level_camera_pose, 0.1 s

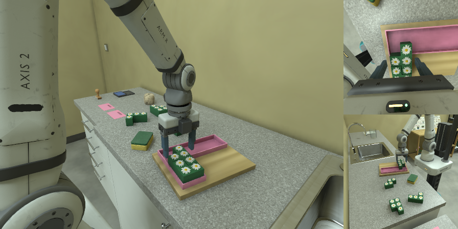R 19 321 469, 0 100 -1, 89 0 46, 78. Camera 401, 0 40 92, 100 1 0
R505580367500600499589500546078

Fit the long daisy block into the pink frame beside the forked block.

R501575376500600499584500554053
